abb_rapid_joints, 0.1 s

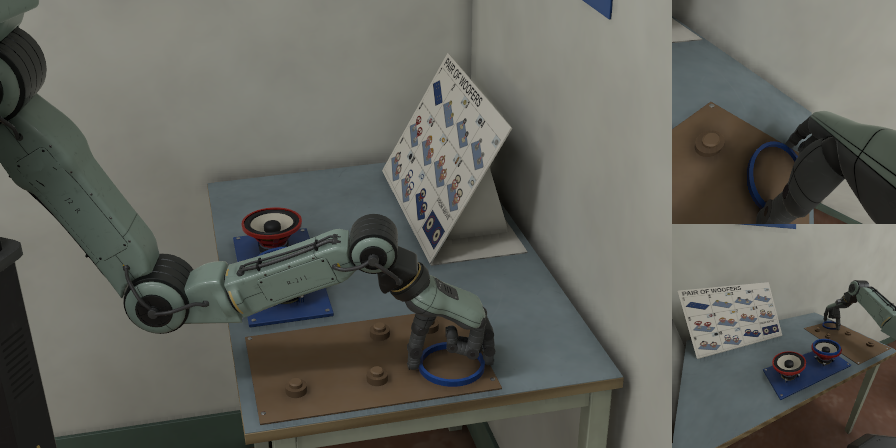R joints 70 22 89 4 -75 -7, 335 -588 18, 0 0 -100, 46 -89 0, 70, tips 20 -7 149, 19 113 150, 8 52 82, -13 49 73. Torso joints 590. Base. Camera -947 -1022 999, 79 39 -48, 42 -91 -5
MoveAbsJ [69.7,22.3,89.1,4.4,-74.7,-6.7], vmax, fine, tool0;
g_MoveTo 70.0;
Set_thumb [19.8,-6.6,148.5];
Set_index [19.5,113.2,149.8];
Set_middle [8.0,51.8,82.0];
Set_ring [-13.4,48.6,73.2];
Set_torso [589.9];
Set_base [0.0,0.0,0.0];

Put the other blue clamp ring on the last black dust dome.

MoveAbsJ [69.7,22.8,90.5,4.3,-76.6,-6.6], vmax, fine, tool0;
g_MoveTo 55.0;
Set_thumb [19.8,-1.3,149.5];
Set_index [20.4,107.8,150.5];
Set_middle [8.0,52.1,80.8];
Set_ring [-13.4,49.1,72.1];
Set_base [0.3,0.0,0.0];
